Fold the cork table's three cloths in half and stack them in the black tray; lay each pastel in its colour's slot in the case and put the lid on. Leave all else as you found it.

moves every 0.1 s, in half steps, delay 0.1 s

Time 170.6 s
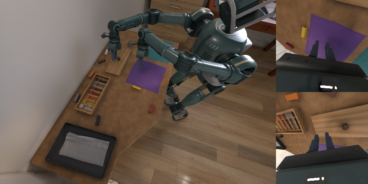C561 R468678412492595469526532591022e534634472 L514678399492595470526531592022e564618356

hold
hold
R514500497502500500503 L514500497502500500503
R532502494504502499508 L529500491504502499508
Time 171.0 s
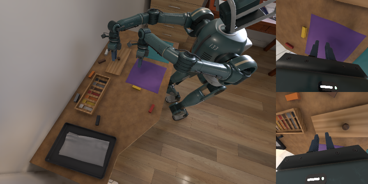C561 R468678412492595469526532591022e534634472 L514678399492595470526531592022e564618356

R547502491508502498500 L544500485508502498500
R557502488509502496507 L555502482509502496506
R563504489511504495500 L561504479511504495500
R566506490513504495506 L563506481511504495507
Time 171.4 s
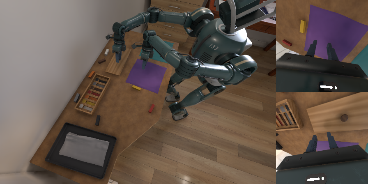C561 R479678410493597476528525593037e535634478 L525678396493597476528525593036e565616341

R563508489513504495500 L559508482511504495500
R557510490511504495507 L555510482511504495507
R551510492511504495500 L550512486513504495500
R548512493513504495505 L546514487513504495505
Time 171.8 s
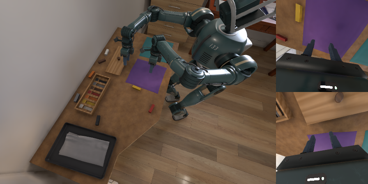C561 R493680408495599485532516593050e535634479 L538680392495599485532515593050e568617329

R541514492513504495500 L540516488511504495500
R536520495513504495500 L535520490511504495500
R530530497511502495500 L527530491511504495500
R524540498509502496500 L521540493509502496500
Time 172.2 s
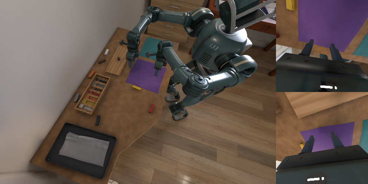C561 R502684406498600495535505593055e535634477 L546684389498600495535506593055e571621320

R516538498508502498500 L516538496507502496500
R510528500 L510528498
R506516499502500500500 L504516499502500500500
hold
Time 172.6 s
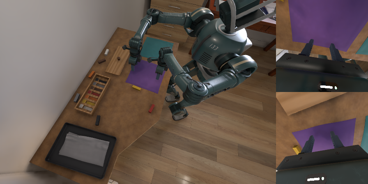C561 R505691406500600500536501593055e534637475 L549691388500600499536501593055e572625318

hold
hold
R500504500 L500504498
R501510498 L501510498
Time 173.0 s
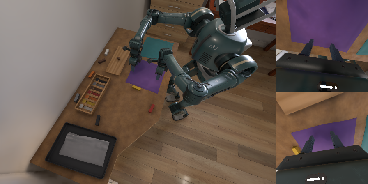C561 R505692406500600500536500593055e534637475 L549692388500600500536500593055e572625318

R501518498 L503518497
R503522495 L503524497
R503524495 L503526497
R503522495 L505524497
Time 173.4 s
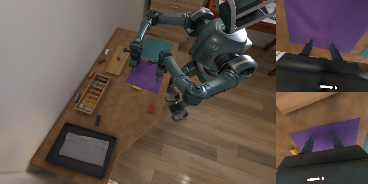C561 R505696405500600500536500593055e534639474 L550697388500600500536500593055e571628317

R503518495 L503520497
R501514498 L501514498
hold
R500502500500498500500
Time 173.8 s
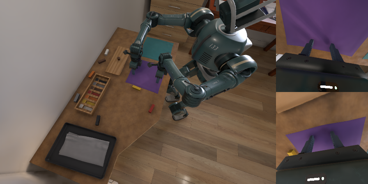C561 R506699404500600500536500593055e534641474 L550700387500600500536500593055e572629317

hold
hold
L500502500
R500504500 L500504500
R500508500 L500506500
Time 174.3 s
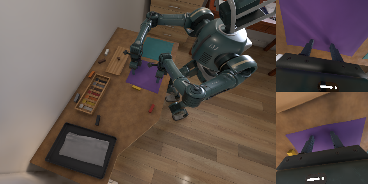C561 R506699404500600500535500594055e534641474 L550700387500600500536500593055e571630317

R500508500 L500508500
R500510500 L500508500
L500510500
L500510500500498500500
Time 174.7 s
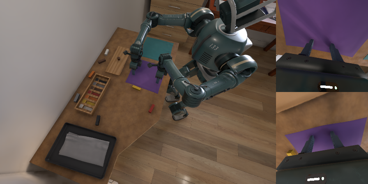C561 R506700404499600500535501594055e534641474 L550701387500600500536500593055e571630317

hold
L500508500
hold
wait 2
R500510500501500498495 L500508500500500500495
